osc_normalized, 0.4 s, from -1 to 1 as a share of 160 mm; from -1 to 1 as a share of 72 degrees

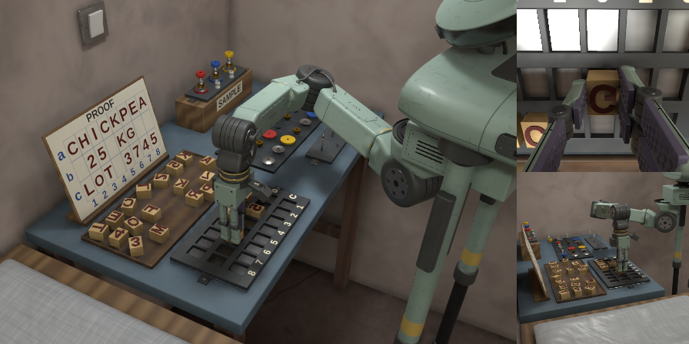R 497 270 50, 0 0 -100, -26 96 0, 27. Base. Camera -145 913 852, 54 -61 -58, -74 -68 2

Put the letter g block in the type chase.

[0.000, 0.000, -0.030, 0.000, 0.000, 0.000, 0.66, 0.000, 0.000, 0.000]
